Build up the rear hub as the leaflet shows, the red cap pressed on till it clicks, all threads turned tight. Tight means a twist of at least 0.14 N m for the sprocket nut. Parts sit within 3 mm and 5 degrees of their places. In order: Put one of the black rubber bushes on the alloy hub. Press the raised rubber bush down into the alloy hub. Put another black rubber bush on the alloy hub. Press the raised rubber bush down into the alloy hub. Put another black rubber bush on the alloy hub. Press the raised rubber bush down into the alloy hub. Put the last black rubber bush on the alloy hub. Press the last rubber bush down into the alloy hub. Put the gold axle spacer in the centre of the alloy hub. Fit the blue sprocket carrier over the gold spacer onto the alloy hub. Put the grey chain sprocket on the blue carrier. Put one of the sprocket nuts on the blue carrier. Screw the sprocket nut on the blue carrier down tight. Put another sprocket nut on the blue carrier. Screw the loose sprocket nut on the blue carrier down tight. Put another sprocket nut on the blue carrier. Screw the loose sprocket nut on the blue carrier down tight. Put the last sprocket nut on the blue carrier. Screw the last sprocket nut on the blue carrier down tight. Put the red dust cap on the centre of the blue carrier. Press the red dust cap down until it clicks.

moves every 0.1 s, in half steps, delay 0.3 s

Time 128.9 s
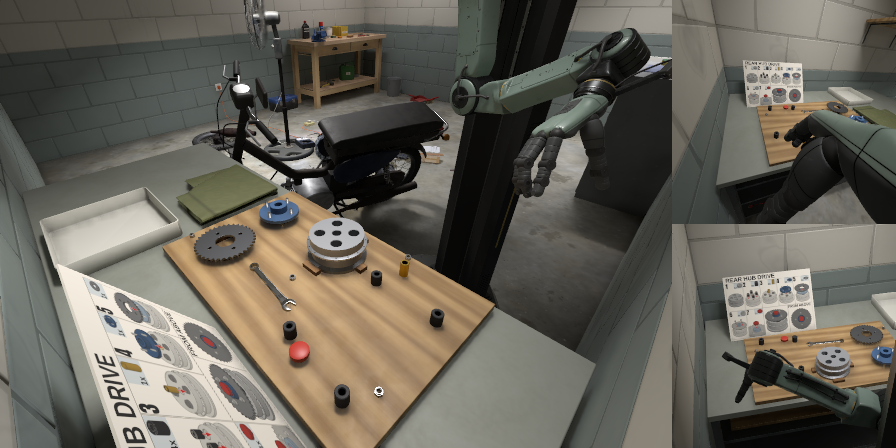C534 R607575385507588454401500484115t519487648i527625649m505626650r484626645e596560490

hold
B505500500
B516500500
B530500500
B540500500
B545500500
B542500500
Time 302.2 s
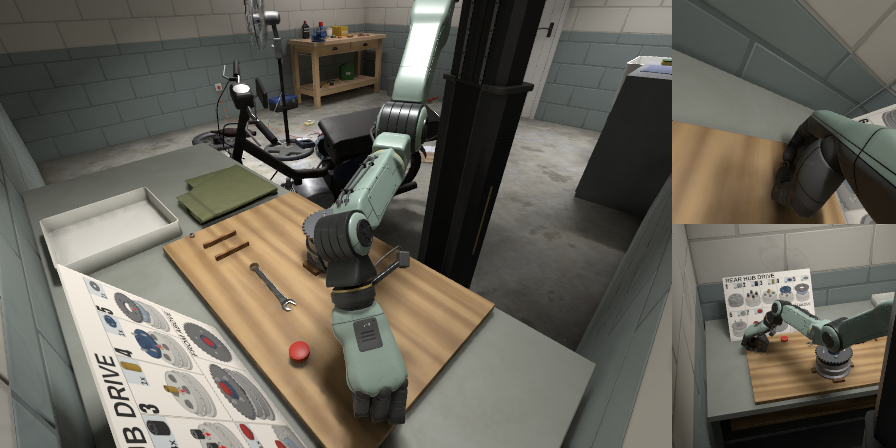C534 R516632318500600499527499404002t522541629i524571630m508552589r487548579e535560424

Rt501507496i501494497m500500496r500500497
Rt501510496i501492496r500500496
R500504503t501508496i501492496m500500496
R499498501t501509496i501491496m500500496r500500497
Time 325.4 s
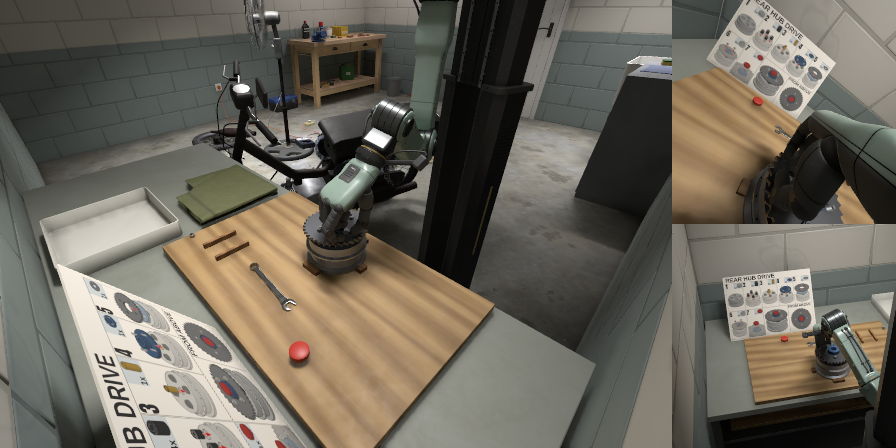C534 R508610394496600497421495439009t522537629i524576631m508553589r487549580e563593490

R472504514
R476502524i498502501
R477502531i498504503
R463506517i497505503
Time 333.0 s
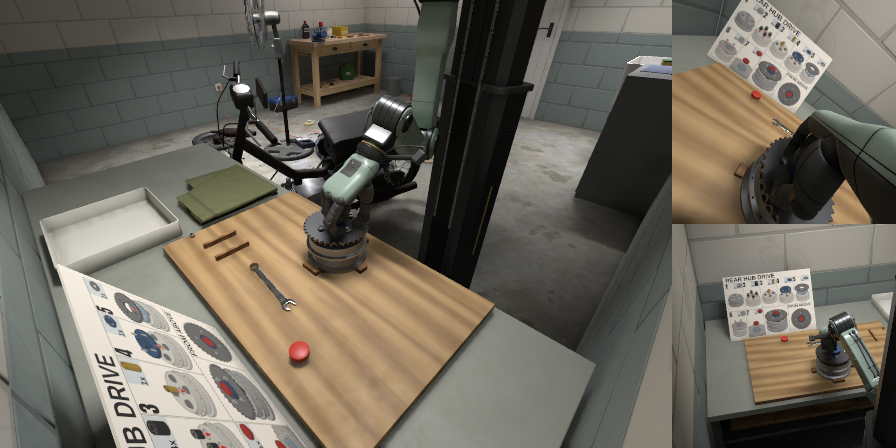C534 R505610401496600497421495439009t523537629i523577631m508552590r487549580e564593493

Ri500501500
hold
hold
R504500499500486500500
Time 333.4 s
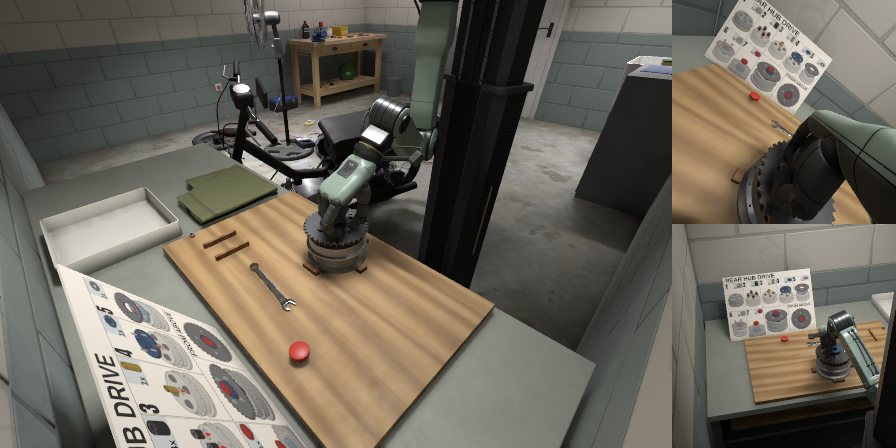C534 R504610397496600497421495439008t522537629i524576630m508552590r487549580e562593489

R506500497500472500500
R503500500500468500500
R501500501500468500500
R500500500499468499500
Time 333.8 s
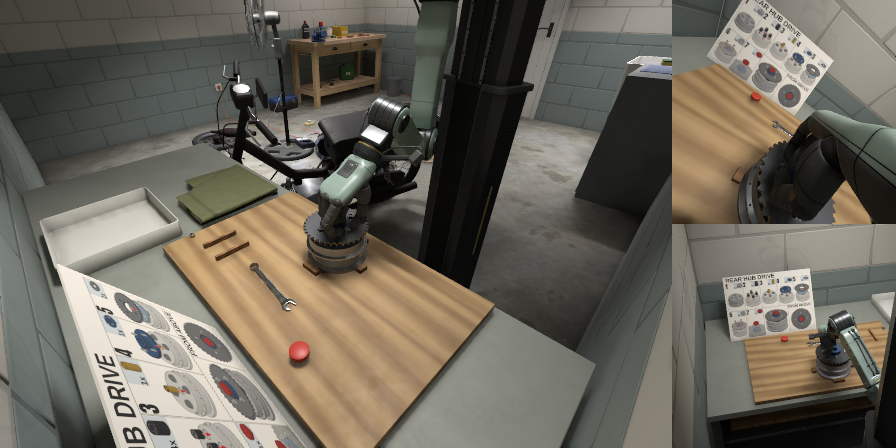C534 R505609397496600497426495433009t523537629i524577630m508553590r487549580e562593490

R499500499499468499500
R499500499500466500500
R500500500500466500500
R500500500500468500500
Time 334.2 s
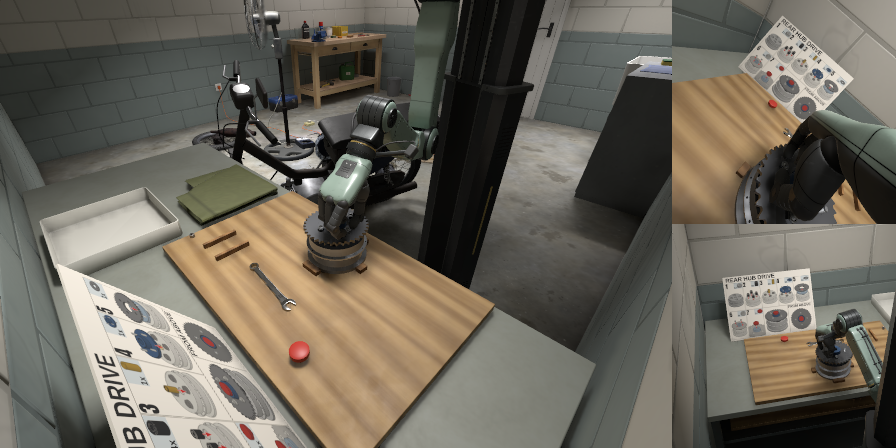C534 R505609397497600496444495417009t523537629i524577630m508553590r487549580e562593490

R500500500500470500500
R500500500500482500500
hold
hold
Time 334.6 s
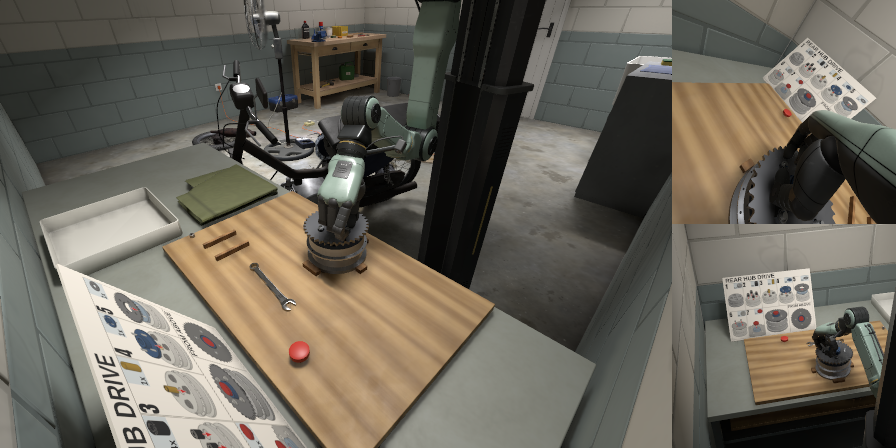C534 R505609397498600495467495406009t523537629i524577630m508553590r487549580e560593488

Rt500501500i500499500
R503500500t500504500i501495500
hold
R500500500i500495500
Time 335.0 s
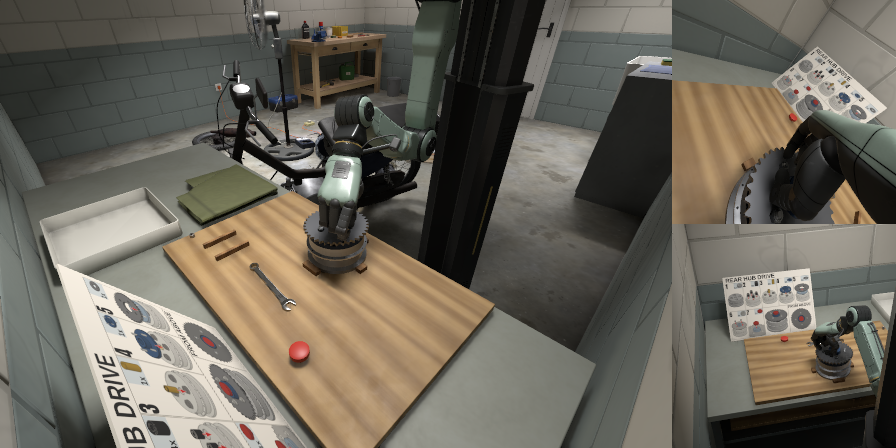C534 R505609397498600495472495404009t523537629i524577630m508553590r487549580e559593488

Ri500495500
R500500500500502500500t499502500i500495500
R500500500500514500500t500503500i501495500
R501500501500528500500t500499500i500499500
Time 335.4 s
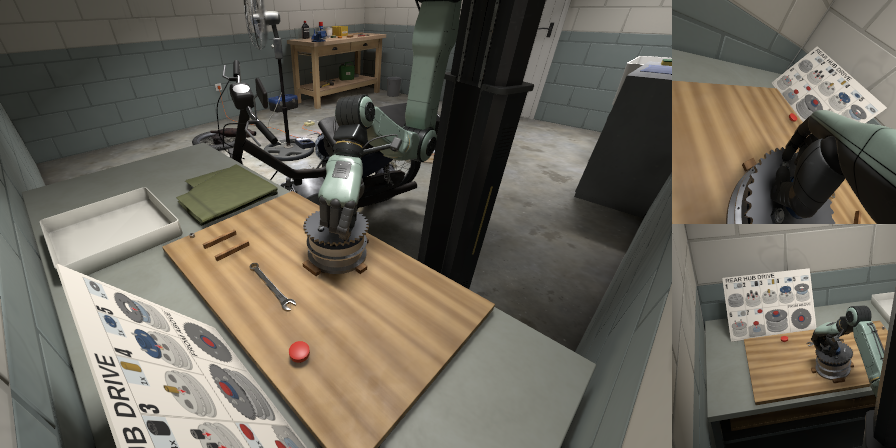C534 R505609397498600495472495404002t523541629i524571630m508552590r487549580e560593488

R501500501500534500500t501509495i502491495m500500498r500500498
R501502501500534500500t503518489i504482488m500499496r500500496
R499500501500534500500t504525485i506476483
R499500501500534500500t504522487i505478485m500500496r500500496
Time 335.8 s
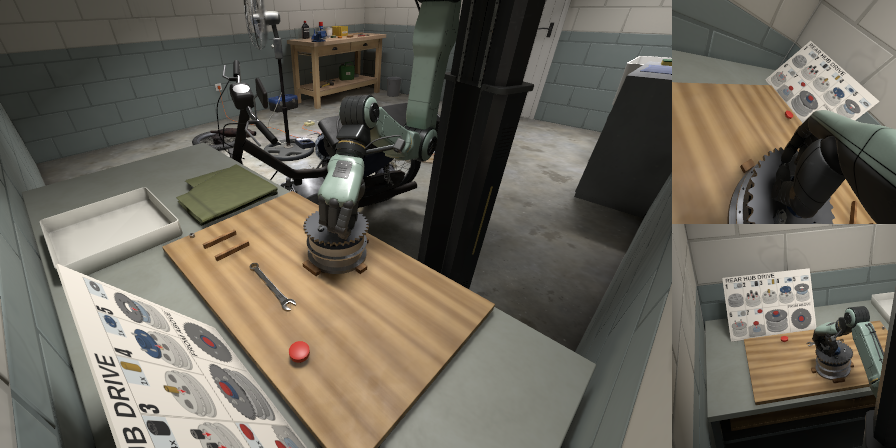C534 R505609397498600496458495409000t522541629i524569631m508553590r487549580e561593490

R499500501500536500500t505524485i506476482m500500496r500500497
R500502503500536500500m500500496r500500497
R499502504500536500500m500500496r500500497
R499500504500536500500m500500496r500501497
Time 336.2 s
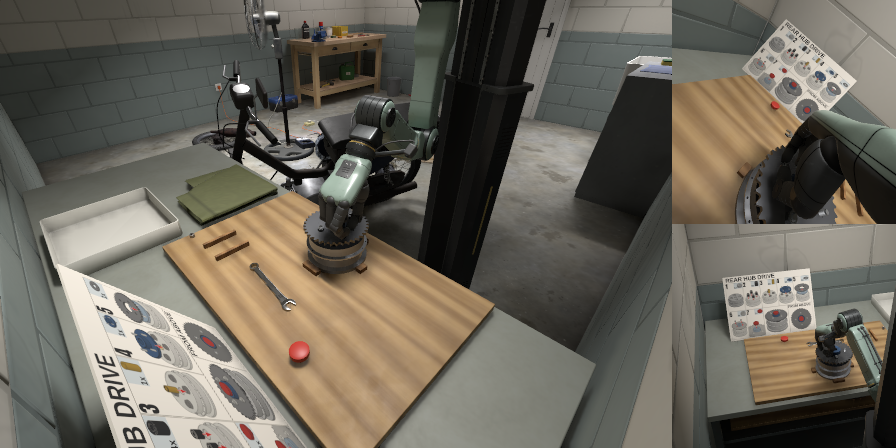C534 R506609397497600496437495423000t521542629i524569631m508552585r487549575e562593490

R499502504500536500500
R497502506500534500500t508524485m500500496r500501497
R497502506500536500500
R497500506501534499500m500501498r500501497
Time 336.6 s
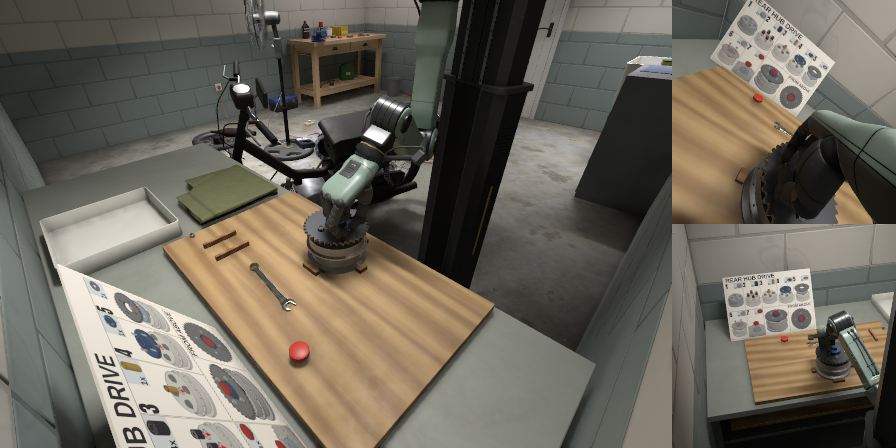C534 R506609396496600497418495442000t518542629i524569631m508552580r487549572e562593489

R497500508501520499500
R497500508500508500500t511524485m500502499r500502499
hold
hold
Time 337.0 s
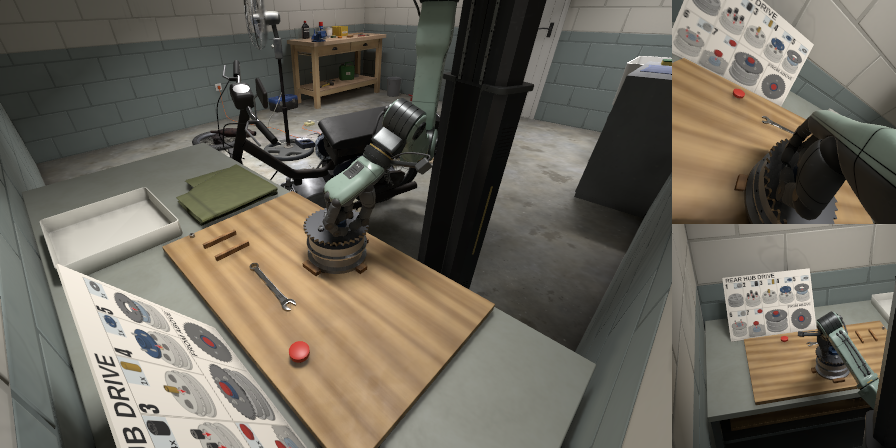C534 R506609396496600498407495463000t517542629i525569631m508553577r487550568e561593485

Rt508519489i503481487
Rt502507497i501493497
Rt499500500i499500500
Rt498499500i499501500
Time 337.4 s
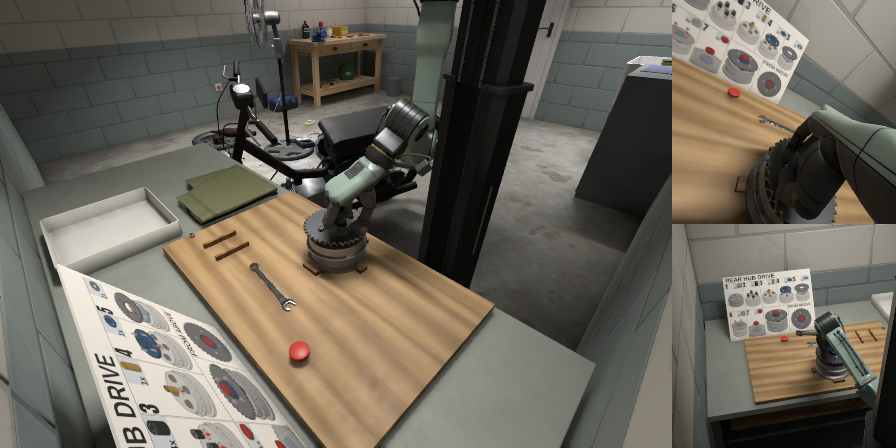C534 R506609396495600498407495465000t518542629i525569631m508554576r487552568e561593485

Rt499499500i499502500
Rt499498500
Rt499496500i499504500
Rt501494500i499508499m500499504r500498503
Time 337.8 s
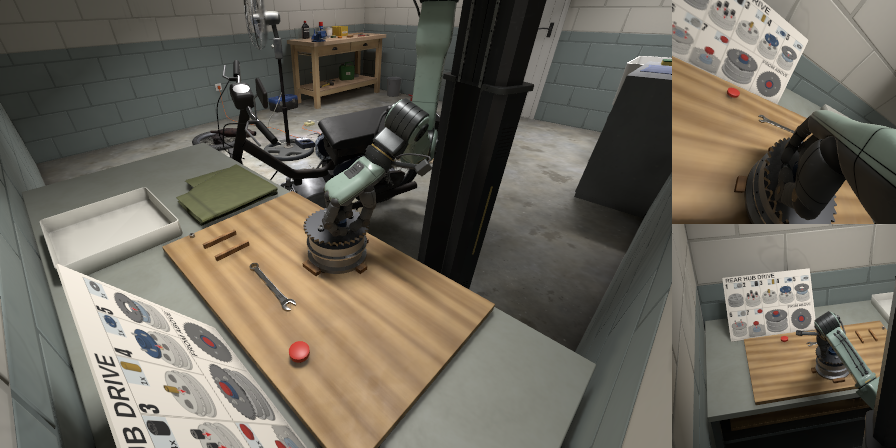C534 R505609397495600498406495465002t518541629i525569632m508554576r487552568e561593485

Rt503496500m500499507r500497507
R501500499t504498500i499504499m500500507r500497508
R500500500t504500500m500500507r500499507
Ri500499500m500500506r500500505
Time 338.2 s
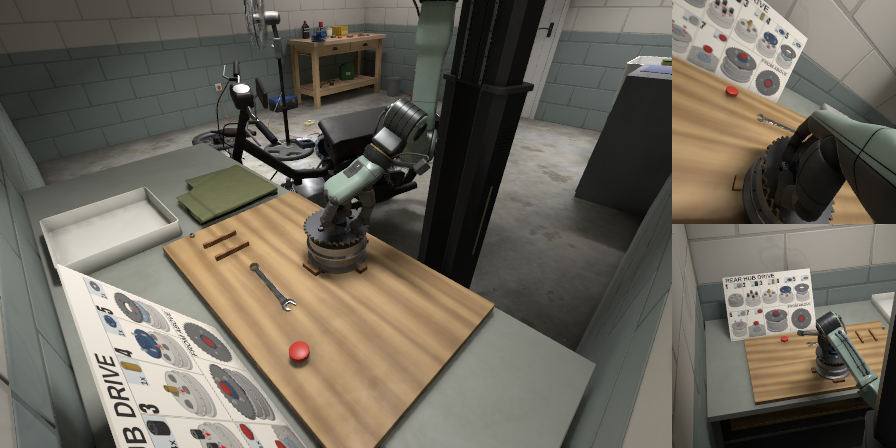C534 R505609397495600498406495465009t517537629i524575631m508554578r487551569e561593485

Rm500499506r500500503
hold
Rr500500501
R500500500500498500500
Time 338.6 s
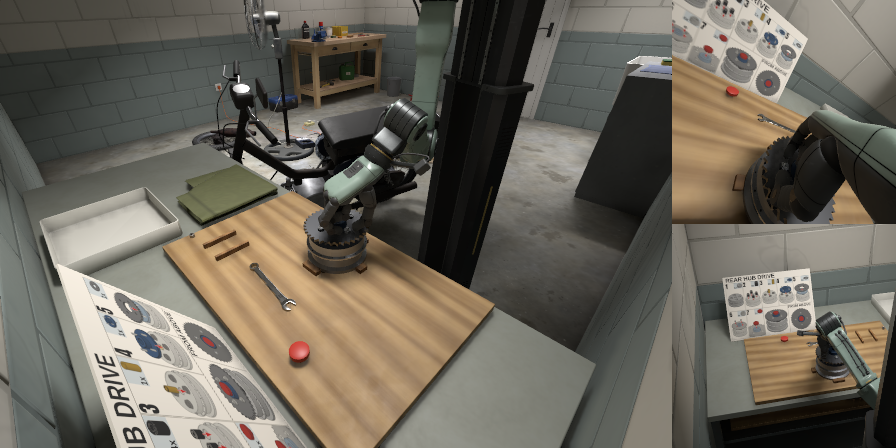C534 R505609397495600498406495465010t522536629i523577630m508553587r487549578e561593485

R499500501500486500500
R499500501500472500500
R499500501500466500500
R500500500500466500500
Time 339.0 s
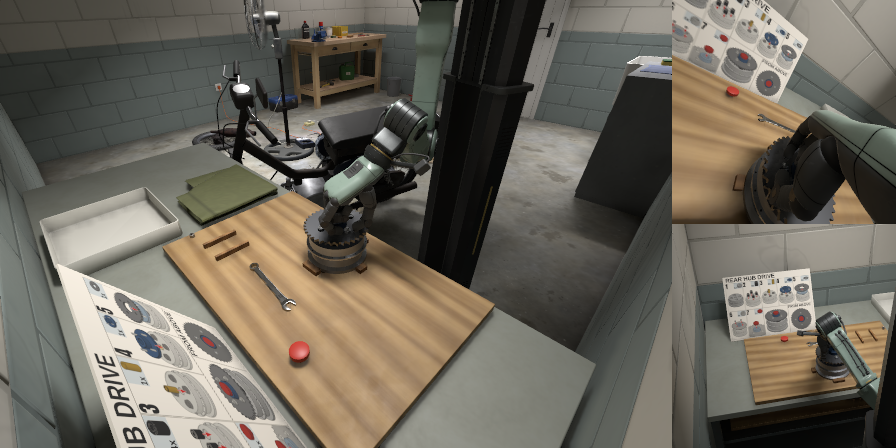C534 R505609397495600498407495463010t522536629i524577631m508552589r487549579e561593486

R500500500500466500500
R499498499500466500500
R499500499500466500500
R500500500500466500500
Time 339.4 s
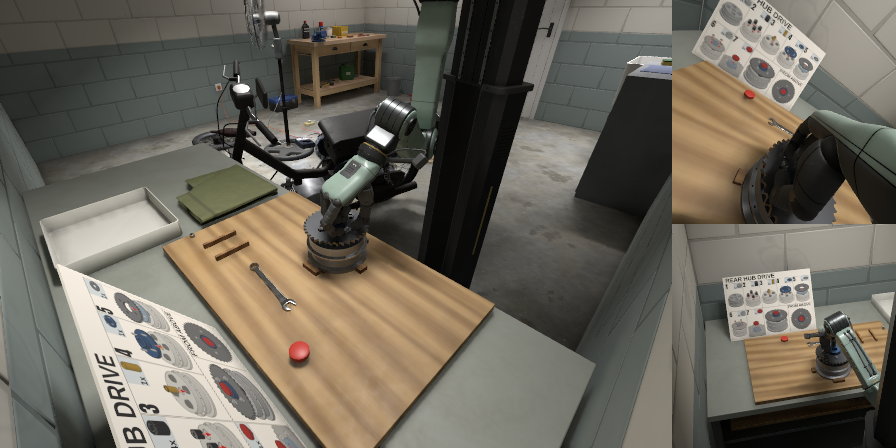C534 R505610397496600497419495441010t522536629i524577631m508552589r487549579e562593490

R500500500499468499500
R500500500499468499500
R500500500500466500500
R500500500500466500500
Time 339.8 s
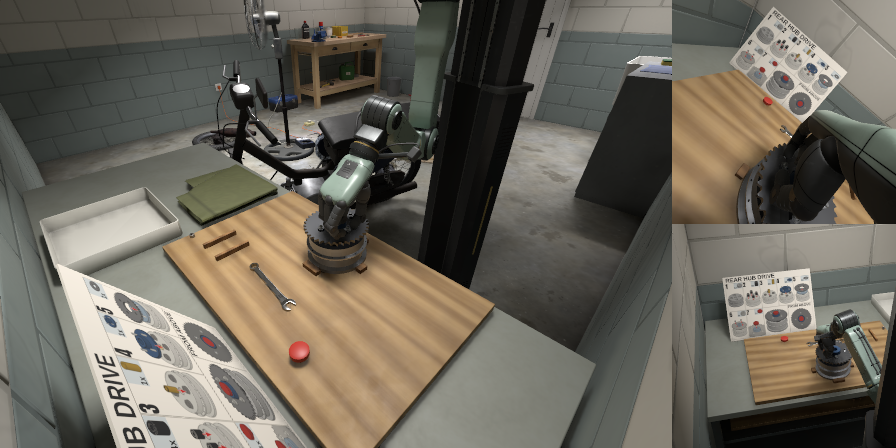C534 R505609397497600496438495422010t522536629i524577631m508552589r487549579e562593490

R500500500500466500500
R499500499500468500500
R499500499500480500500
hold
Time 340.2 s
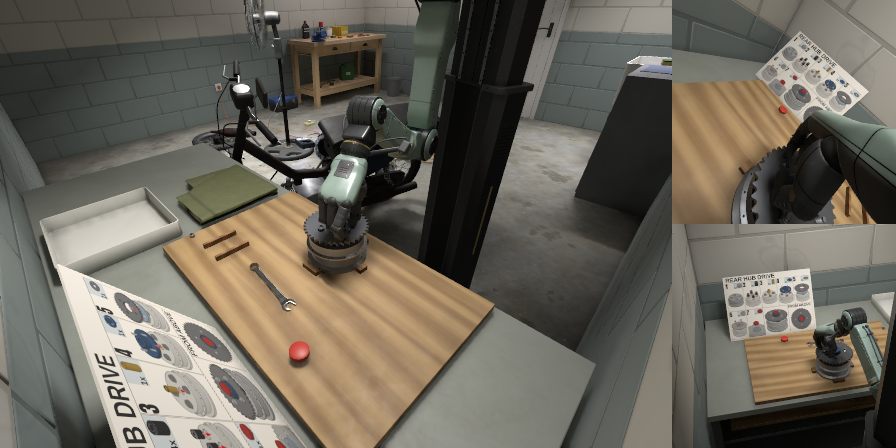C534 R505610397498600496460495409010t522536629i524577631m508552589r487549579e561593489

hold
hold
Rt500503500i500497500
Rt500504500i500495500
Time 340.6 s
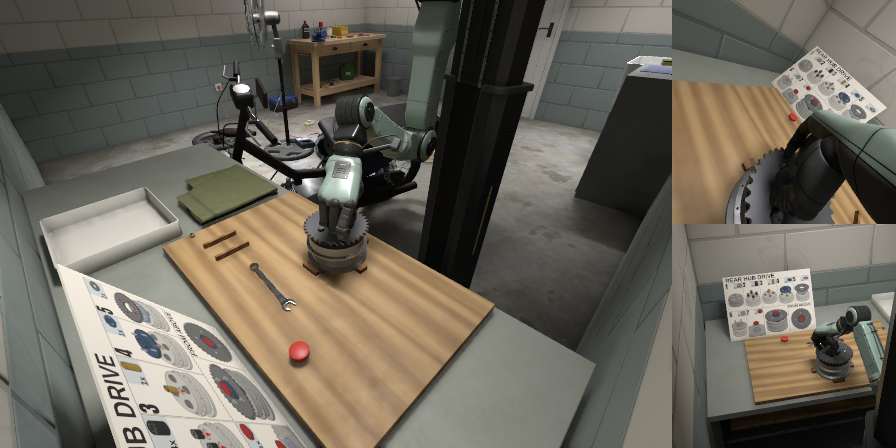C534 R505610397498600495471495404010t522536629i524577631m508552589r487549579e560593488

Rt500504500
Ri501495500
Ri501495500
Rt500501500i501495500
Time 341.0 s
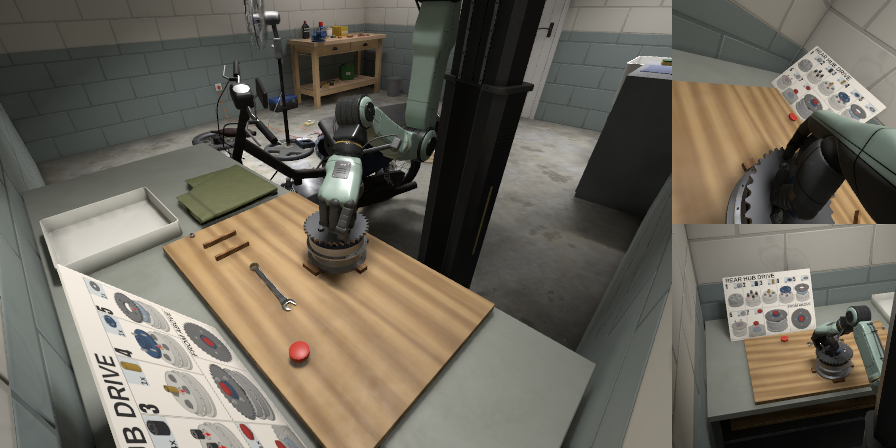C534 R505610397498600495471495404005t522539629i524573631m508552589r487549579e560593488

Rt500503500i500495500
Rt500504500i499500500
Rt501504497i501495497m500500499
Rt502514492i503486491m500500497r500500497
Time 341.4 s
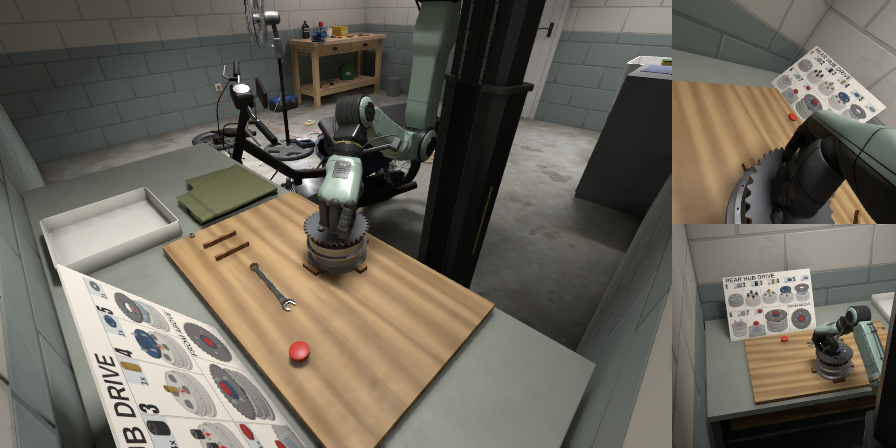C534 R505609397498600495471495404000t522541629i524568632m508552589r487549579e559593488

Rt503522486i505478485m500499496
Rt502520489i504481488m500500496r500500496
R499500501500508500500t502519490i504482489m500500496r500500497
R500500503499522499500m500500496r500500497
R500500503500532500500t503521488i504479487m500500496r500500497
R500500503500536500500t504524486i505477485m500500496r500500497
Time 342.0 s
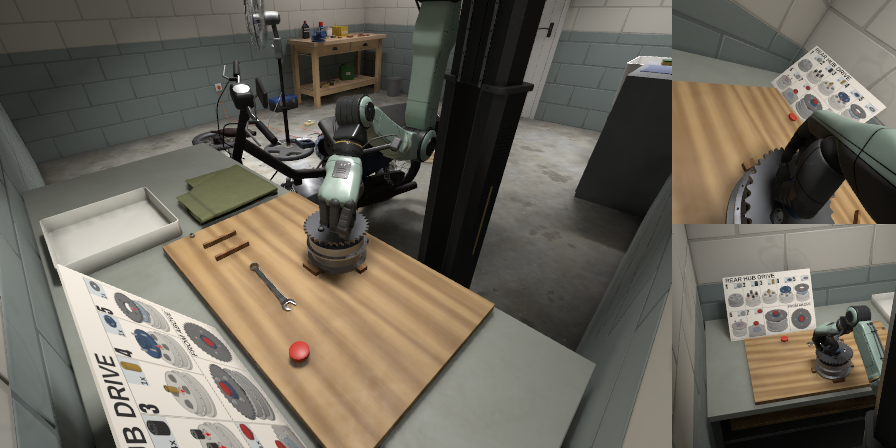C534 R505609397498600496470495405000t522541629i525568631m508552585r487549576e560593488

R500500503500536500500t505526484i505475483m500500496r500501497
R500500503500536500500m500500496r500501497
R500502503500536500500m500501497r500501497
R499502504500536500500t507526483r500501497
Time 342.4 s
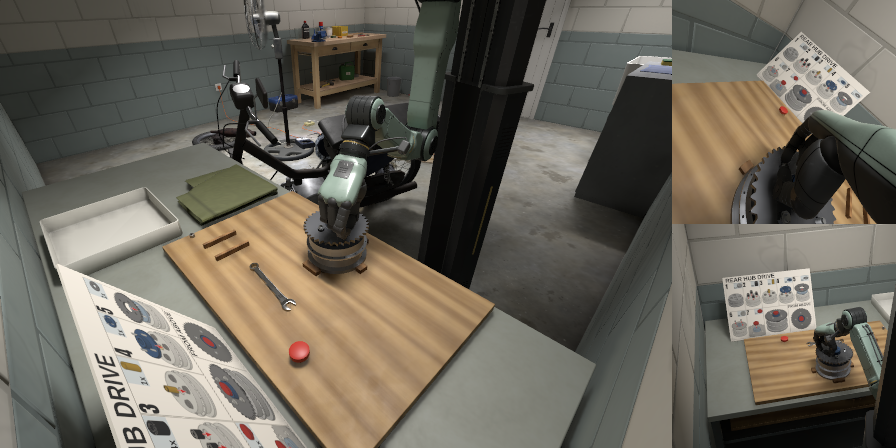C534 R505609397498600496449495414000t520542629i525568631m508552580r487549572e562593490

R499502504500536500500
R499502504500536500500
R497502506500536500500
R497502506500536500500
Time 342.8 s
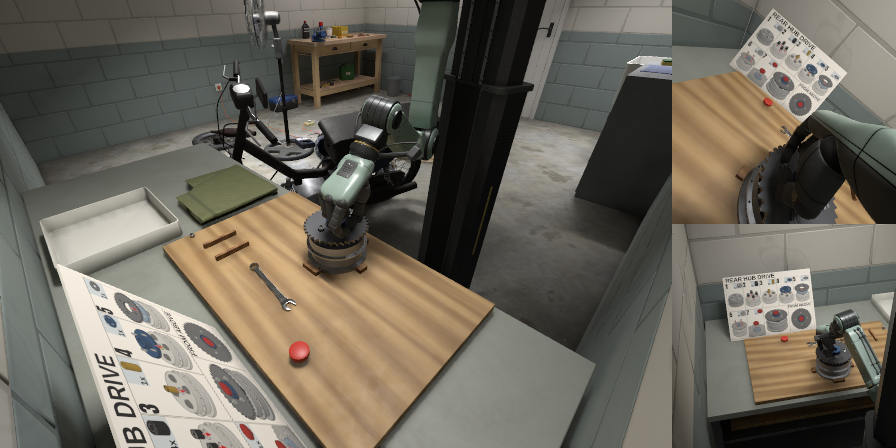C534 R505609397497600496428495431000t517542629i526568631m508553576r487550568e562593490

R499502507500538500500t512526483m500501499r499501500
R499502507501538499500
R497502508501538499500
R497502508501538499500
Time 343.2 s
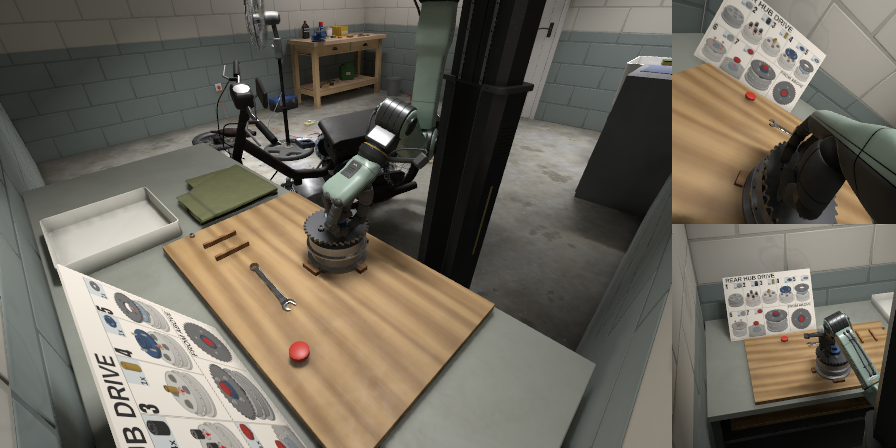C534 R506609396495600497413494451000t515542629i526568631m508553576r487551568e562593487

R496502510500528500500
R497502511500514500500
R497502511
Rt512526483
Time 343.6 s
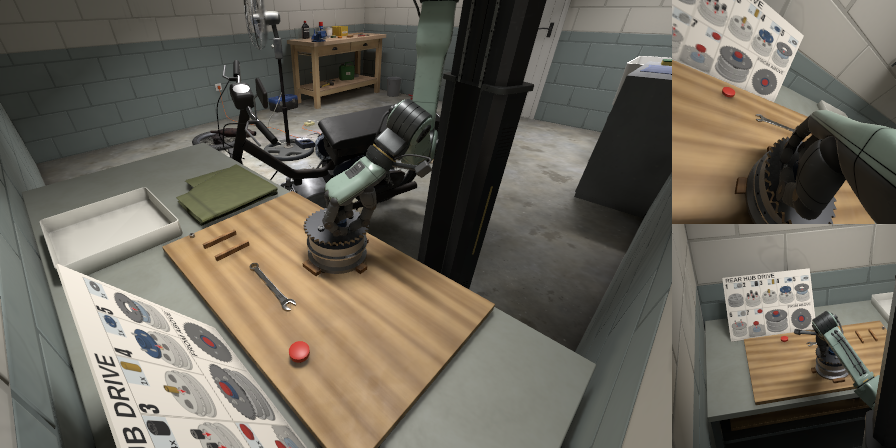C534 R506609396495600498403495476000t516542629i526567632m508554576r486552568e560592482

hold
Rt507514493i501487492
Rt499500500i500499500
Rt499500500i501500500
Rt497499500i500501500
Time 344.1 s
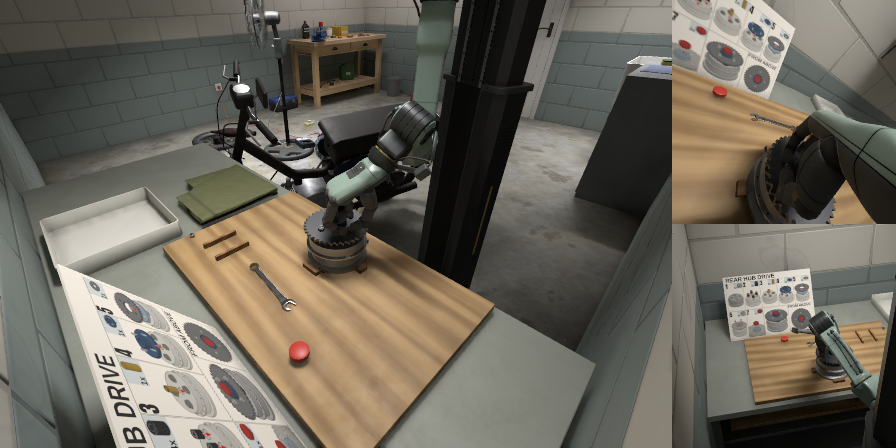C534 R506609396495600498402495479000t517542629i526567632m508554576r486552568e560592481

Ri500502500
Rt499498500i500502500
Rt500495499i500506499m500500501r500500501
Rt503492499i499510499m500499506r500498505
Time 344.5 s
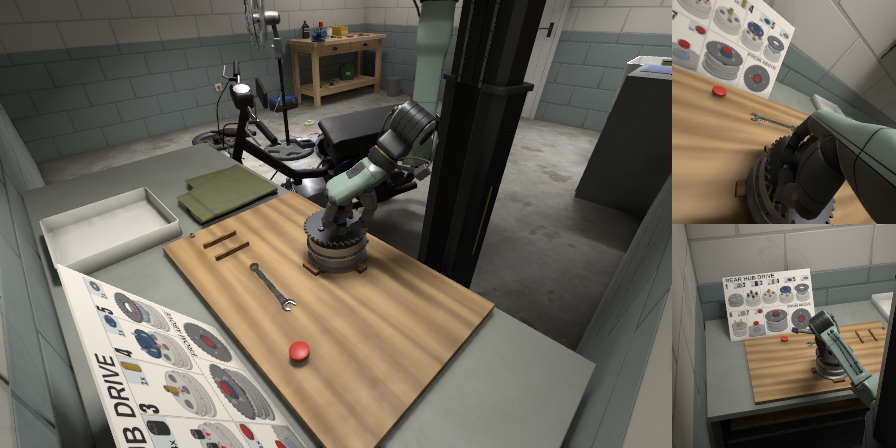C534 R505609396495600498402495479001t517541629i525568632m508554575r486552568e560592481

R499500501500500500500t504495499i498508499m500499507r501497508
Rt504499500i498503500m500500507r501497508
R503500497t503502500m499500507r501499506
Rm499499506r500500504
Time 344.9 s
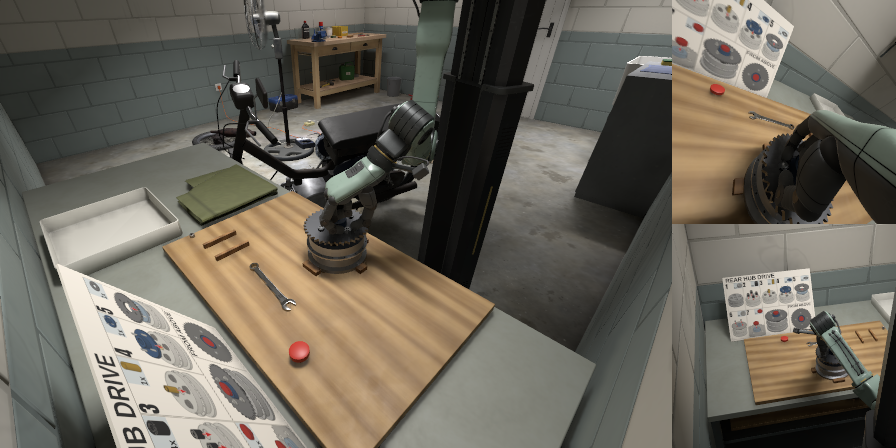C534 R505609398495600498402495480011t518535628i525576631m508554579r486550571e560592482

Rm500499505
R499500501m500500502
Rm500500502r500500501
R499500499500492500500m500500501
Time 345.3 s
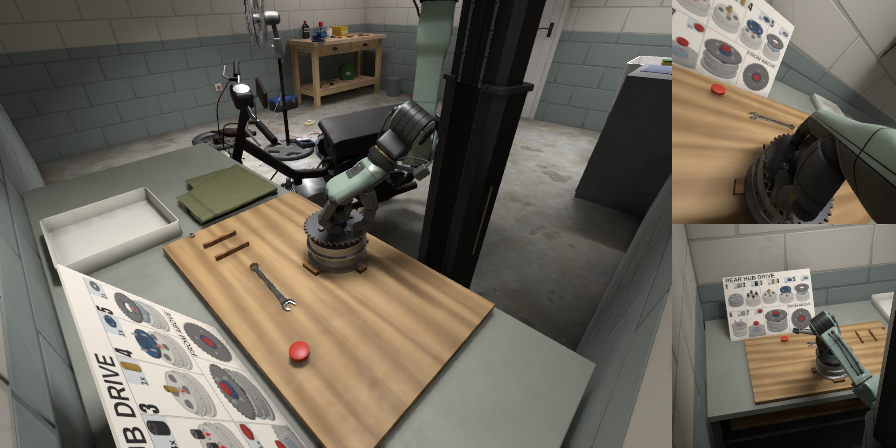C534 R506609397495600499402495480010t522536628i523577631m508553587r487548578e560592482

R500500500500480500500
R500500503500470500500
R499498501500466500500
R500500500500466500500
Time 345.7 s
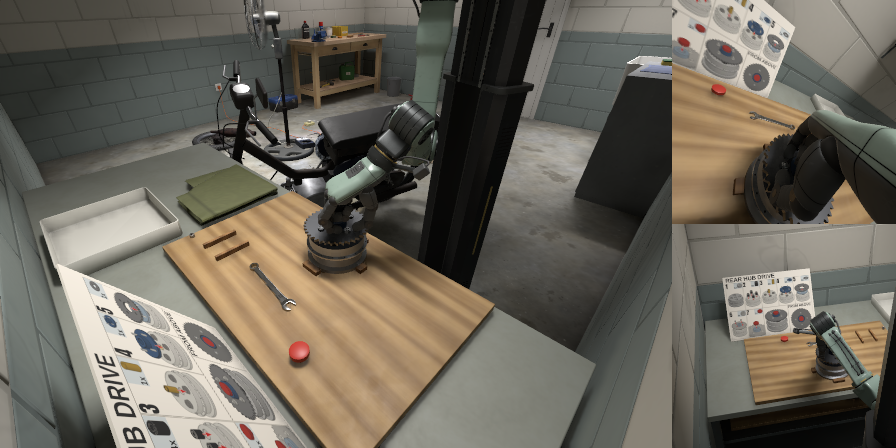C534 R505610397495600499403495475009t522536628i523577631m508552589r487548580e561593484

R499500499499468501500
R499500499500468500500
R500500500500466500500
R500500500499466499500
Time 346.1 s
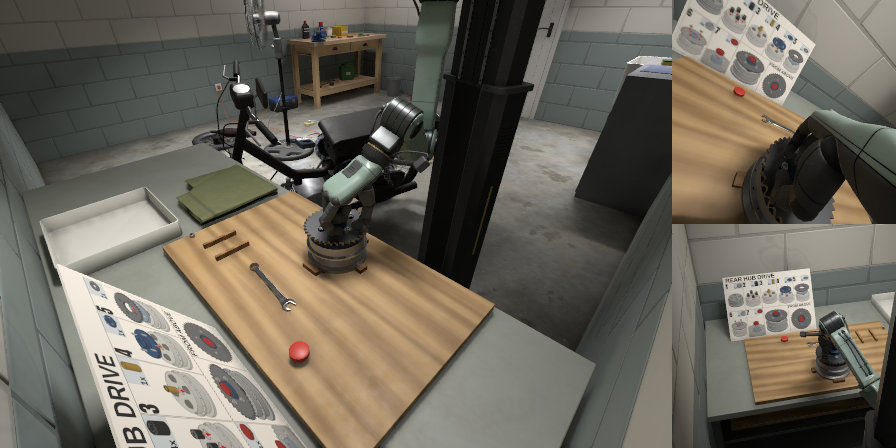C534 R505609397496600498413495452009t522536628i523577631m508552589r487548580e562593488

R500500500499468499500
R500500500500468500500
R500500500500466500500
R499500499499466501500
